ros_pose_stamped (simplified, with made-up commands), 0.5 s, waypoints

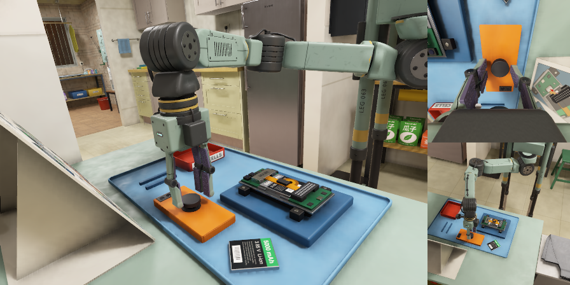R 775 -229 52, 0 0 -100, 100 -8 0, 47. Base. Camera 1028 107 290, -65 -68 -34, -70 71 -9
pose: {position: {x: 0.7752, y: -0.2294, z: 0.0519}, orientation: {x: -0.735, y: -0.678, z: 0.000, w: 0.002}}
gripper: {position: 0.0474}
base: {forward: 0.0000, left: 0.0000, turn_left: 0.000}

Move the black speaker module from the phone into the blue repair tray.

pose: {position: {x: 0.7117, y: -0.1468, z: 0.0996}, orientation: {x: -0.732, y: -0.681, z: 0.000, w: -0.002}}
gripper: {position: 0.0684}
base: {forward: -0.0007, left: 0.0000, turn_left: 0.000}
